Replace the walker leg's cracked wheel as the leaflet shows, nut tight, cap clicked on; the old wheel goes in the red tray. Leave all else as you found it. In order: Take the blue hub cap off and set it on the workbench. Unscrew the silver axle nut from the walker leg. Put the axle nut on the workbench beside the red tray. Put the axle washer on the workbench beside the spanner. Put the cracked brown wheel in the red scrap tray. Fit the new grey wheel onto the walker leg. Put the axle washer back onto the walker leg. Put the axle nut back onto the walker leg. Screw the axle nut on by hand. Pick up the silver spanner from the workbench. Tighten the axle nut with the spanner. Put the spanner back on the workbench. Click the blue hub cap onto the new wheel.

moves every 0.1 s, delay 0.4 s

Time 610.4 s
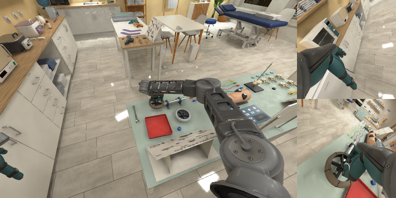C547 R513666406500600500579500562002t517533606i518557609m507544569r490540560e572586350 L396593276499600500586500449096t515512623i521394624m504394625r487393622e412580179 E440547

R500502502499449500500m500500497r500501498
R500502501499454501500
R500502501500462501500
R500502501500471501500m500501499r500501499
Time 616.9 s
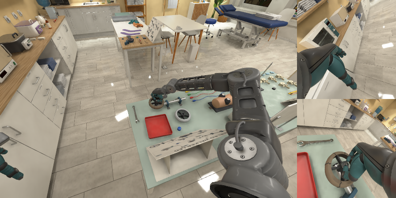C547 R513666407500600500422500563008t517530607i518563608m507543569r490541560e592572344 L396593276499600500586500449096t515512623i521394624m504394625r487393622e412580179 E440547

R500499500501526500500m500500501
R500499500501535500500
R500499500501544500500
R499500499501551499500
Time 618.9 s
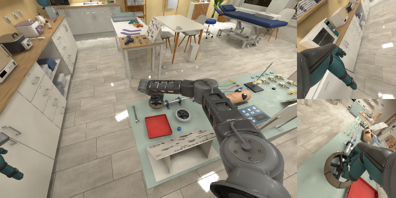C547 R514666406500600500593500537004t517531606i518557608m506543574r490540566e563590350 L396593276499600500586500449096t515512623i521394624m504394625r487393622e412580179 E440547

R500500502500459500500i501491495m500500497
R500501502500445501500m500500497r500500497
R500501502500442501500
R500501502499442501500m500500497r500501497
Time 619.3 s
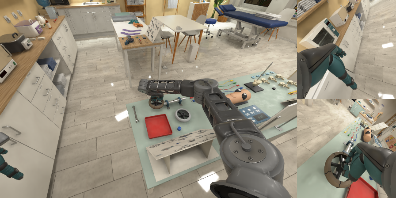C547 R513666406500600500589500545002t517533606i519557608m506543570r490540562e565589350 L396593276499600500586500449096t515512623i521394624m504394625r487393622e412580179 E440547

R500501502499443500500
R499501502500447500500m500500497r500501498
R499501501500452501500
R499502501499457501500
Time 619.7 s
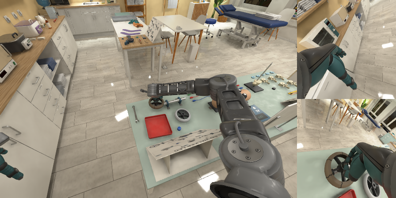C547 R513666406500600500528500596001t517533607i520557608m506543567r490541559e582580348 L396593276500600500586500449096t515512623i521394624m504394625r487393622e412580179 E440547

R500502500499466501500m500501499r500501499
R500502500499474500500
R500502500499477500500
R500502500500478500500
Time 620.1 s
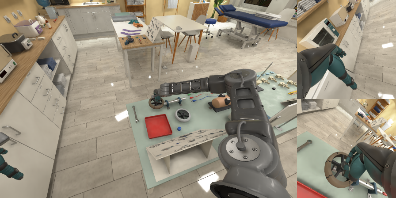C547 R513665407500600500459500591002t517533607i520557608m506543564r490542557e592573344 L396593276499600500586500449096t515512623i521394624m504394625r487393622e412580179 E440547

R500502500500480501500
R500502500500488500500
hold
R500502500499499500500
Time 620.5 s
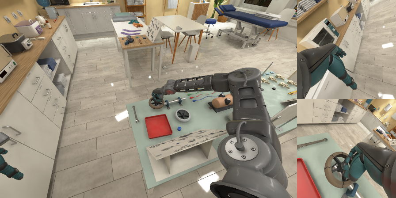C547 R513665407500600500429500571002t517533607i520557608m506544563r490543556e593572343 L396593276499600500586500449096t515512623i521394624m504394625r487393622e412580179 E440547

R500502500499500500500
hold
hold
R500500500500500500500
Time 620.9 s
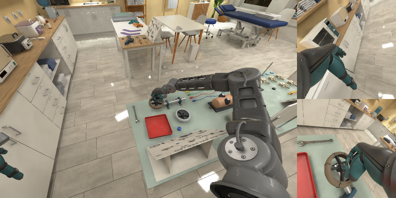C547 R513665407500600500422500562002t518533607i520557608m506544563r490543556e593572344 L396593276499600500586500449096t515512623i521394624m504394625r487393622e412580179 E440547

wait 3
Rt501506497i501493497m500501500
R500501500t500502499i500497499m500501500
R501502499t500499500i500501500m500499500
Rt500497500i500503500m500499500
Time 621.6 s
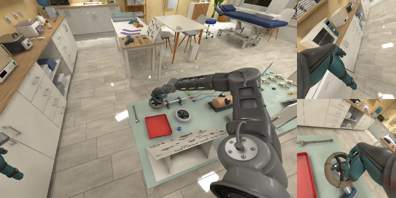C547 R513665407500600500422500562002t518533607i520557608m506544563r490543556e593572344 L396593276499600500586500449096t515512623i521394624m504394625r487393622e412580179 E440547

Rt500495500i500505500
hold
Rt500499500
Rt500501500i499503499m500499505r500499504
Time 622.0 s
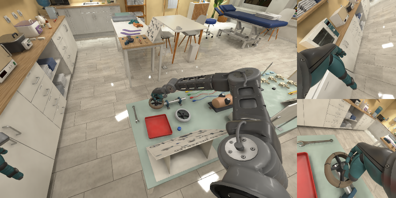C547 R513665407500600500422500562004t518532607i520558608m506544563r490543556e593572344 L396593276499600500586500449096t515512623i521394624m504394625r487393622e412580179 E440547

R500500500500501500500t500502500m500500506r500499505
R500500500499509500500i499501500m500500506r500499505
R500500500500517499500i499500500m500500506r500499505
R501500500500521499500m500500505r500499505
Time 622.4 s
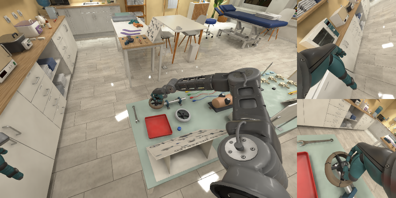C547 R513666407500600500422500562009t518529607i519562608m506544564r490542557e593572344 L396593276499600500586500449096t515512623i521394624m504394625r487393622e412580179 E440547

R500500500501522500500
R500500500501523500500
R500500500500530500500m500500501
R500499500500540500500
